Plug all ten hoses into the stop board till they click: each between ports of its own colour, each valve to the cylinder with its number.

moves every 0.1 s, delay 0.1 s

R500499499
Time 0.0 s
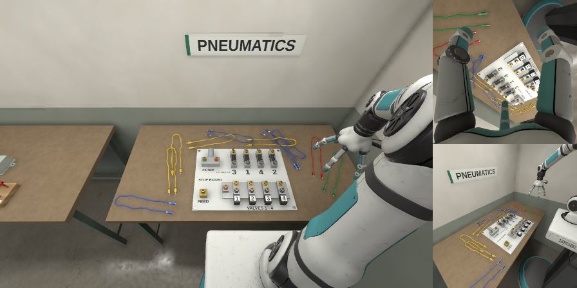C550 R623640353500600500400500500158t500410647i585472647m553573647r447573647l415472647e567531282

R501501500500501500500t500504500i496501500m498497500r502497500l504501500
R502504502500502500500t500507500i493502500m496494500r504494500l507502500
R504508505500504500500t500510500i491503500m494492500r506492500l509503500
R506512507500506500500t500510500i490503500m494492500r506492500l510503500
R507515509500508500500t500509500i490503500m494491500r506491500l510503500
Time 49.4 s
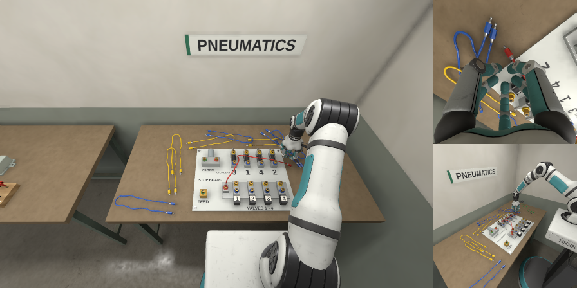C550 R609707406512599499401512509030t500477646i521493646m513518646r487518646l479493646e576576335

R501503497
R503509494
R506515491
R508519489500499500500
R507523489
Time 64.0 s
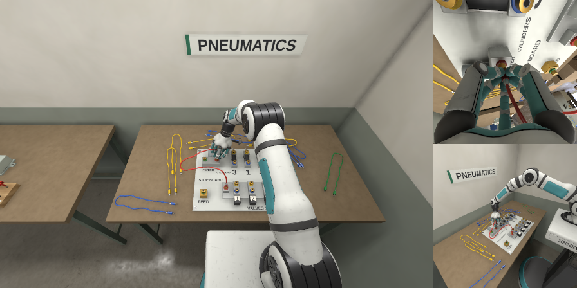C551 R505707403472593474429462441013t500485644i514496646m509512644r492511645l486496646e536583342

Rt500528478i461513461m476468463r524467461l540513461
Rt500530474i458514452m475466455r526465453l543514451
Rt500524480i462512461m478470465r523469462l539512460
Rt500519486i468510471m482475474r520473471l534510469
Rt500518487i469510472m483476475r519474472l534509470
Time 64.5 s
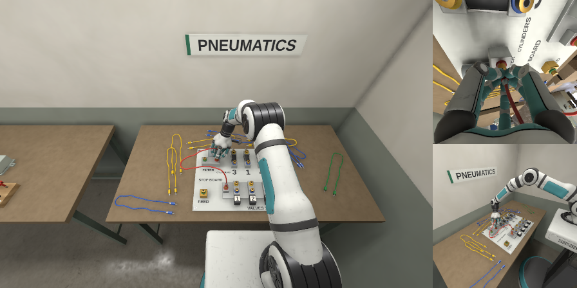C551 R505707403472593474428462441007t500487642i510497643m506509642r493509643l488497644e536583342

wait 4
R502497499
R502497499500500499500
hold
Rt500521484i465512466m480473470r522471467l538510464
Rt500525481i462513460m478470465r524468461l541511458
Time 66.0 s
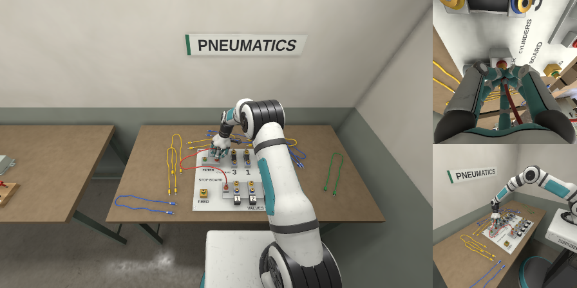C551 R504707402478596481426471439007t500487642i510496643m506508642r493508643l488497644e534579339

R500504498t500521485i465512466m481473471r522471467l538510463
R500507498m481474471
R500510497t500524481i462512460m479471465r523469461l541511457
R500513497t500527478i459513454m477468460r525466455l543511451
R500515497t500528476m477468458l542513453
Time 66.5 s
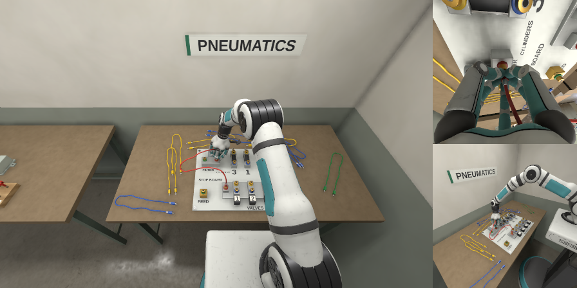C550 R504708403480596483426474438007t500487642i510497643m506508642r493508643l488497644e533579340

R500516496i460513455m477468459
R500517496l542512454
R500514497
hold
hold
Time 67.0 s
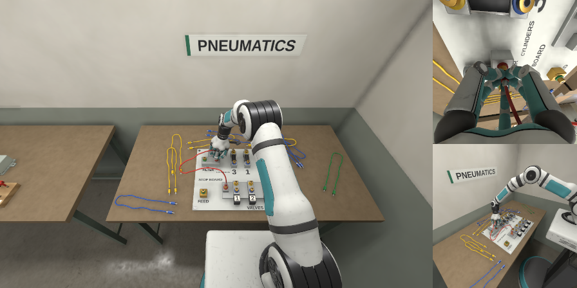C550 R503709404480597484426474438006t500488641i510497643m506509642r493509643l488498644e532580341

hold
R501507498
R502501498
R502498499500500500500
R502496499
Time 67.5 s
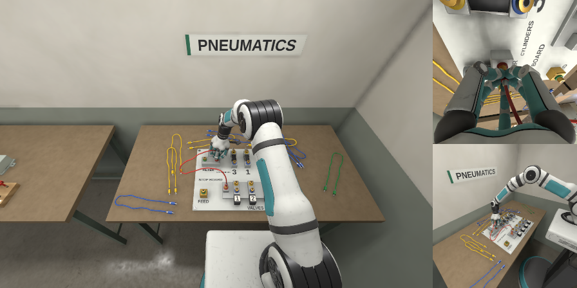C550 R504709403480597483425474439006t500488641i510497643m506509642r493509643l488497644e533579340

hold
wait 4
Rt500525479i462513459m478469462r524467458l541512456
R502497499t500519486i469510472m482475474r520474472l533510471
Rt500507496i488504492m493490493r508490492l513504492
Rt500499500i499500500m500499500r500499500l501500500
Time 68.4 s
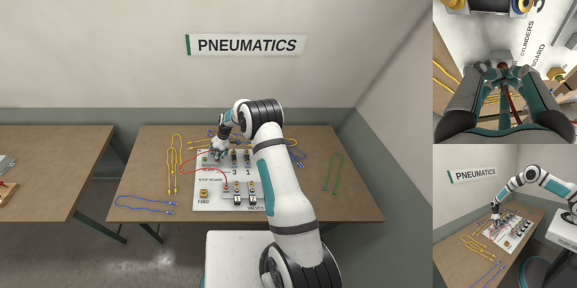C551 R504708402480597484425474439007t500487642i510497643m506509642r493509644l488497644e533578339

R502498499i500500499m500500499r500500499l500500499
Rt500500499i500500499m500500499r500500499l500500499
Rt500500499i500500499m500500499
Rt500498499i501500499m501501499r500501499l500500499
Ri501500499
Rl500499499
Rt500501500i501500500
R501497499t500500501i502499500m501501500r499501499l499499499
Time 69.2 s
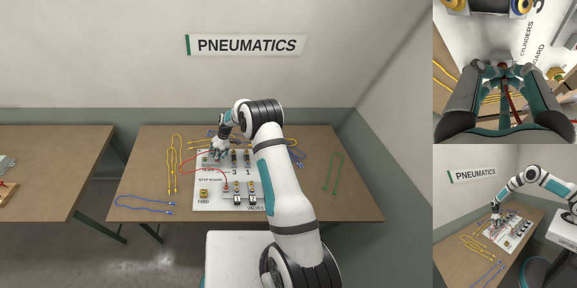C551 R504708402480597483425474438014t500484641i513496643m508512642r491512644l484497645e533578339

R503491501t500492503i511496502m506508502r494509501l490496501
R505482503t500485504i515495503m509512503r491513502l485494502
R509473506t500486503i515495503m509512503
R513466508t500491502i510497502m507508502r495507502
R516464512
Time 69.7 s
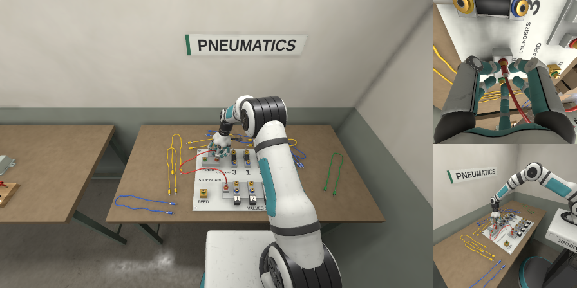C551 R506701404480597483426474438039t500472645i525492645m515521645r484523645l472491646e535575338

R518465514t500498501m502502501r498502501
R518466513
R516467511m501501501
R511474507
R508481505
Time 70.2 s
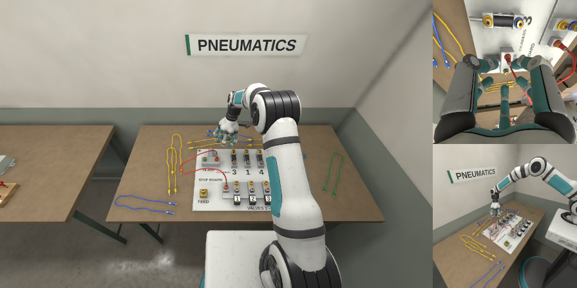C551 R515681412480597483426474438049t500468646i530490646m519526647r481526647l469490646e540568335

hold
R502497500
hold
hold
hold
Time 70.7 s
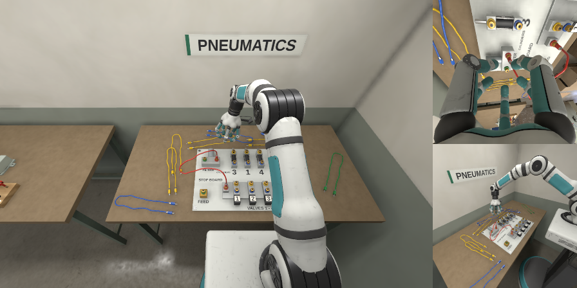C551 R517677413480597483426474438049t500468646i530490646m519526647r481526647l469490646e541568335

hold
R501500498
hold
hold
R500499499
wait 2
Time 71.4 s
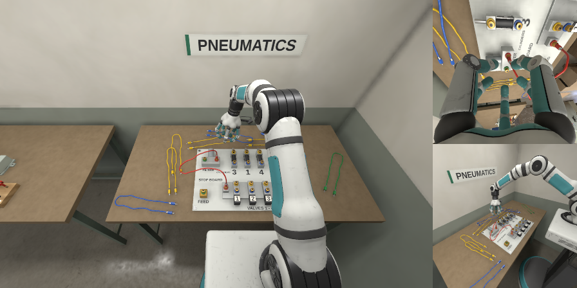C551 R516678413480597483426474438049t500468646i530490646m519526647r481526647l469490646e541568335

R511496495499502500500t500503500i498501500m497497500r502497500l502501500
R523493492499506499500t500506500i494502500m495494500r504494500l506502500
R537490487498511497500t500509500i491503500m494492500r506492500l509503500
R548489483497516496500t500511501i489503501m493491500r507491500l511503501
R554491482497520496500t500504500i496501500m497495499r504496499l509503500
